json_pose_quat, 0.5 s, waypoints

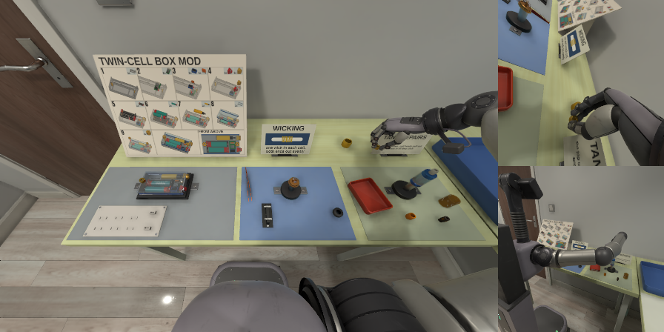R 477 -398 73, 3 3 -100, 65 76 4, 7, tips 12 28 104, 20 47 106, 5 47 105, -8 36 47. Base. Camera 123 -2 456, 58 1 -82, 1 -100 0
{"arm": {"position": [0.477, -0.398, 0.073], "rotation": [0.007, 0.344, 0.939, 0.019], "gripper": 0.007, "thumb": [0.012, 0.028, 0.104], "index": [0.020, 0.047, 0.106], "middle": [0.005, 0.047, 0.105], "ring": [-0.008, 0.036, 0.047]}, "base": [0.000, 0.000, 0.000]}

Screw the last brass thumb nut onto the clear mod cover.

{"arm": {"position": [0.480, -0.326, 0.079], "rotation": [-0.002, -0.024, 0.999, 0.023], "gripper": 0.000, "thumb": [0.013, 0.039, 0.101], "index": [0.019, 0.041, 0.103], "middle": [0.005, 0.043, 0.103]}}
